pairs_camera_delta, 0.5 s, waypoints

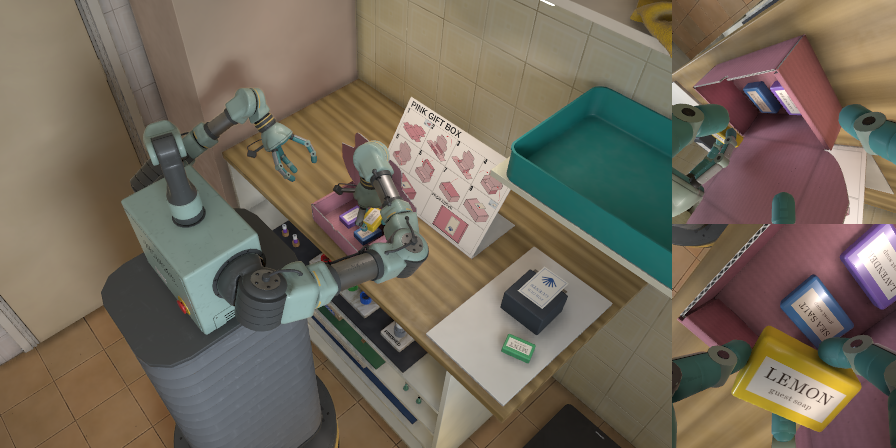R 99 -12 1688, 4 66 75, 59 -63 51, 52, tips 0 -33 146, 30 17 146, -30 17 146. L -108 -164 1768, 58 77 29, -40 -4 92, 82, tips 0 49 146, 42 -24 146, -42 -25 147. Base. Camera 2191, -5 -65 -76

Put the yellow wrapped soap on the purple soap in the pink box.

R: position x=-61 y=-57 z=+81 rotation rx=+0.9 ry=+12.3 rz=+13.7 grip=-15 thumb thumb_x=+0 thumb_y=+11 thumb_z=-3 index index_x=-14 index_y=-8 index_z=-5 middle middle_x=+14 middle_y=-8 middle_z=-5 | L: position x=+0 y=+0 z=+0 grip=-1 thumb thumb_x=+0 thumb_y=+0 thumb_z=+0 index index_x=+0 index_y=+0 index_z=+0 middle middle_x=+0 middle_y=+0 middle_z=+0 | base forward=+0 left=+0 turn_left=+0.0
